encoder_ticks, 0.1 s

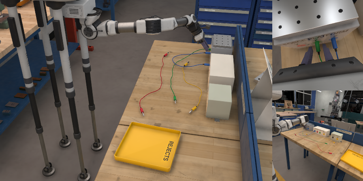R joints 6 98 -105 71 -112 66 75, 918 293 59, 57 -1 -82, -2 -100 0, 33. Torso joints 646. Base. Camera 844 -1646 971, -17 82 -55, 98 20 -1
2118,3162,852,2860,777,2798,2901,33,646,0,0,2048

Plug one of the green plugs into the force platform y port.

2118,3163,852,2860,779,2799,2900,36,646,0,0,2048
